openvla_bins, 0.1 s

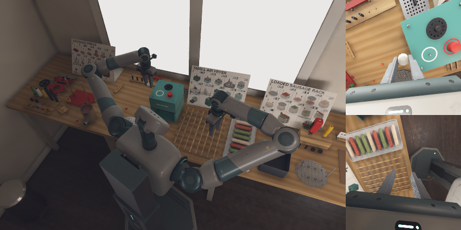R 231 88 1361, 4 62 78, -67 60 -45, 48. L -166 -212 1702, 4 61 79, 85 40 -35, 33. Base. Camera 1446, -4 -62 -78

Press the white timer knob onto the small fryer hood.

128 128 128 128 128 128 95 142 133 122 128 129 129 45 128 128 128
